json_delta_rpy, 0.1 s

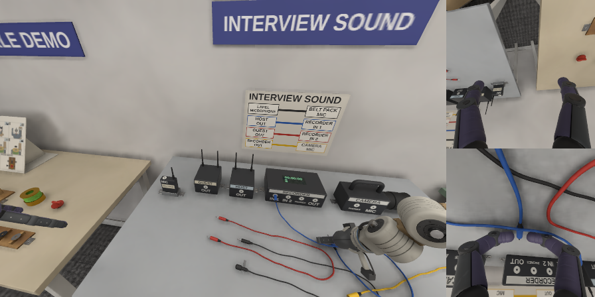R 394 -386 3, 48 -4 -88, 7 100 0, 19, tips 0 -18 129, 0 17 130. L 410 421 199, 47 -17 -87, 35 94 0, 126, tips 0 75 146, 0 -74 147. Base. Head -5 32. Camera 108 -7 561, 84 -7 -53, -9 -100 0

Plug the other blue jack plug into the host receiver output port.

{"right": {"position": {"x": -4.9, "y": 0.6, "z": -0.3}, "grip": 0.13, "thumb": {"thumb_x": 0.0, "thumb_y": 2.5, "thumb_z": 0.0}, "index": {"index_x": 0.0, "index_y": -2.4, "index_z": 0.1}}}
